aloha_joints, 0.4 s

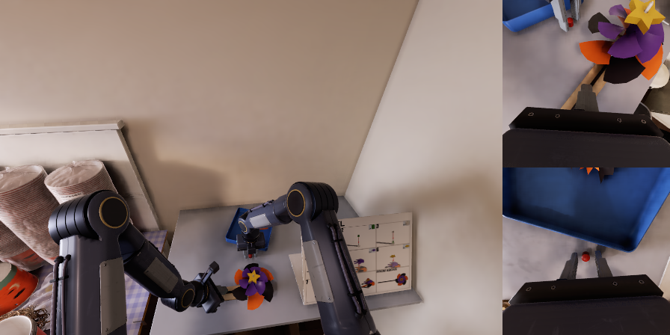R joints -14 64 -1 84 -30 40 37, 516 -59 15, 0 0 -100, 1 -100 0, 32. L joints -3 53 -3 131 -28 -25 -31, 381 56 31, 32 -48 -82, -84 -55 0, 0. Torso joints 581. Base. Camera 61 -10 793, 82 -9 -57, -11 -99 0
[-0.053, 0.917, -0.046, 2.288, -0.484, -0.444, -0.539, 0.00, -0.248, 1.117, -0.018, 1.472, -0.516, 0.706, 0.654, 0.29, 0.581, 0.000, 0.000, 0.000]

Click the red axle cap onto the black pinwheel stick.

[-0.054, 0.921, -0.047, 2.285, -0.482, -0.440, -0.539, 0.00, -0.249, 1.117, -0.017, 1.471, -0.516, 0.708, 0.654, 0.00, 0.581, 0.000, 0.000, 0.000]
